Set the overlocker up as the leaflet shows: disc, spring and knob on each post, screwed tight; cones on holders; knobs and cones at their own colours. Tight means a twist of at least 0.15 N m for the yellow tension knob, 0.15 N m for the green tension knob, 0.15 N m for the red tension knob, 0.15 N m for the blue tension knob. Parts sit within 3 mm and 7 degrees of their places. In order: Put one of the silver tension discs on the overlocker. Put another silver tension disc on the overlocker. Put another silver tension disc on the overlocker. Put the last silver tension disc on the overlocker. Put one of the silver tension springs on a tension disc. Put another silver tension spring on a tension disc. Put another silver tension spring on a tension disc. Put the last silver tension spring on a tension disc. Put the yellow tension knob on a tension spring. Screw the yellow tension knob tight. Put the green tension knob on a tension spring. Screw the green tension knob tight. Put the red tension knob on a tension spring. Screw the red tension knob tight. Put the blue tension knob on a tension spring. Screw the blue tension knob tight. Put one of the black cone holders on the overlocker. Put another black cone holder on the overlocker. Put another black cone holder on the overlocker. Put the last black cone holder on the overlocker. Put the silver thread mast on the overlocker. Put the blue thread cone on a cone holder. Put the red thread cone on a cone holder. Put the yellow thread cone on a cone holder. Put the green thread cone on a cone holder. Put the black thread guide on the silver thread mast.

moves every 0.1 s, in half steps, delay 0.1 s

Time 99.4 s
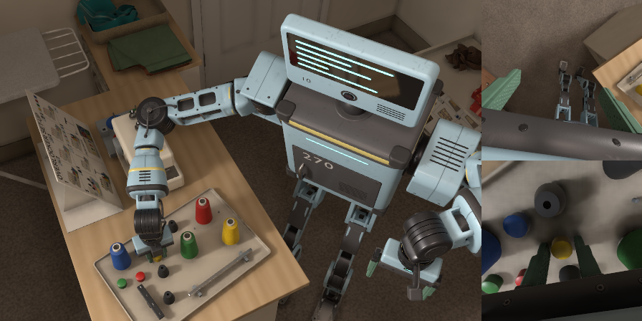C552 R435856431500600500591500541035e437771502 L584759366499600500410500544110e659694388

hold
R500498500500500500492
hold
hold
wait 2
R500476504
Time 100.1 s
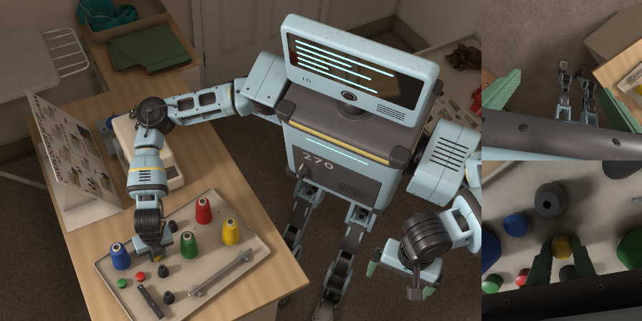C552 R435856431500600500591500541027e437771502 L584759366499600500410500544110e659694388

R501448510500498500500
R498424530500490500500
R497414552500482500500
R497408568500476500500
R497410576502470500500
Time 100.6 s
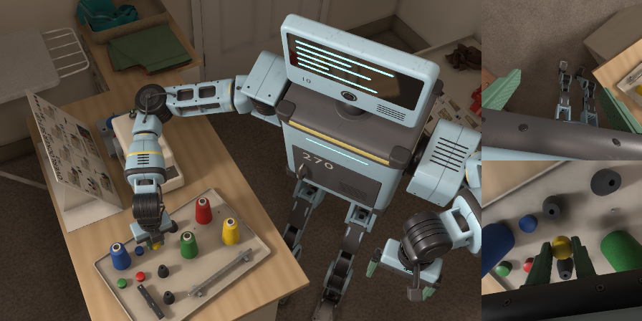C552 R435841437500600500588501547027e436764512 L584759366499600500410499544110e659694388

R495412580502468500500
R494414583502468498500
R492418587502468498500
R492420589502468500500
R492422591500468500500
